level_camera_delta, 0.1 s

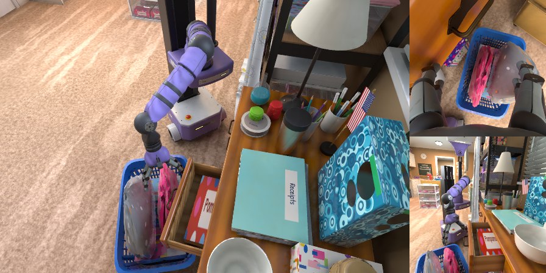R -163 825 403, 16 92 -36, -92 0 -40, 126, tips 18 -76 145, 18 79 145, -18 78 145, -18 -78 144. Camera 1444, 0 81 59, 100 1 0

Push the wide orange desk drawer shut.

R549499487500500500500t501496498i500500500m500500500r500499500
